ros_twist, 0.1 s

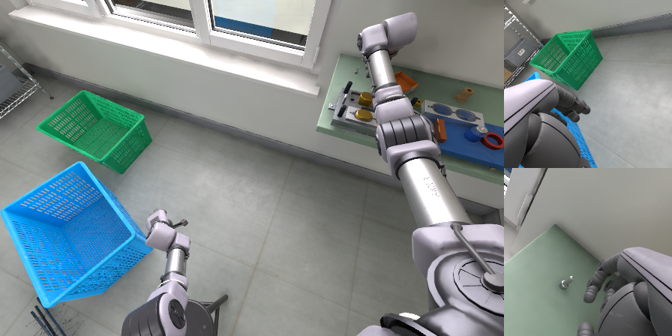R 492 -806 863, -6 -2 -100, 50 -87 -1, 11, tips 15 28 108, 22 65 110, 5 43 74, -11 40 66, -27 38 59. L 617 80 479, 0 0 -100, -100 0 0, 96, tips 15 12 123, 26 -105 124, 5 -106 125, -16 -106 122, -40 -102 103. Base. Camera 212 -41 1384, 39 -31 -87, -62 -78 0

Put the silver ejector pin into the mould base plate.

right_twist: {linear: {x: 0.032, y: -0.015, z: -0.007}, angular: {x: 0.00, y: 0.00, z: 0.00}}
right_gripper: {position: 0.011}
right_thumb: {thumb_x: 0.000, thumb_y: 0.000, thumb_z: 0.000}
right_index: {index_x: 0.000, index_y: 0.000, index_z: 0.000}
right_middle: {middle_x: 0.000, middle_y: 0.000, middle_z: 0.000}
right_ring: {ring_x: 0.000, ring_y: 0.000, ring_z: 0.000}
right_little: {little_x: 0.000, little_y: 0.000, little_z: 0.000}
left_twist: {linear: {x: 0.000, y: 0.000, z: 0.000}, angular: {x: 0.00, y: 0.00, z: 0.00}}
left_gripper: {position: 0.096}
left_thumb: {thumb_x: 0.000, thumb_y: 0.000, thumb_z: 0.000}
left_index: {index_x: 0.000, index_y: 0.000, index_z: 0.000}
left_middle: {middle_x: 0.000, middle_y: 0.000, middle_z: 0.000}
left_ring: {ring_x: 0.000, ring_y: 0.000, ring_z: 0.000}
left_little: {little_x: 0.000, little_y: 0.000, little_z: 0.000}
cmd_vel: {linear: {x: 0.000, y: 0.000}, angular: {z: 0.00}}
